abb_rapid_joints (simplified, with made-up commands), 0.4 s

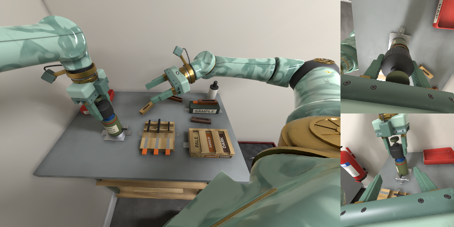R joints 79 79 -74 116 -43 44 -83, 480 -207 181, 29 91 -31, 95 -30 -1, 73. L joints 121 -3 -110 65 147 -97 139, 536 -45 148, -1 0 -100, 74 -68 -1, 59. Torso joints 264. Base. Head -37 47. Camera 161 -48 448, 55 -41 -73, -60 -80 0
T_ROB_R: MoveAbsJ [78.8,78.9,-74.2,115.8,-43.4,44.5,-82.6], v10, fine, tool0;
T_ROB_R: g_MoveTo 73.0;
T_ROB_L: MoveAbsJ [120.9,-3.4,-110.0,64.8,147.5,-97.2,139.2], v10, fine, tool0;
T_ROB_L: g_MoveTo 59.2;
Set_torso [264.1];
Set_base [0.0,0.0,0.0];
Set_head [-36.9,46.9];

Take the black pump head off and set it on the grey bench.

T_ROB_R: MoveAbsJ [78.6,78.8,-74.3,115.7,-43.3,44.4,-82.8], v10, fine, tool0;
T_ROB_L: MoveAbsJ [123.3,2.7,-107.0,81.6,144.2,-95.1,136.9], v200, fine, tool0;
T_ROB_L: g_MoveTo 49.2;
Set_torso [265.2];
Set_base [-0.1,0.0,0.0];
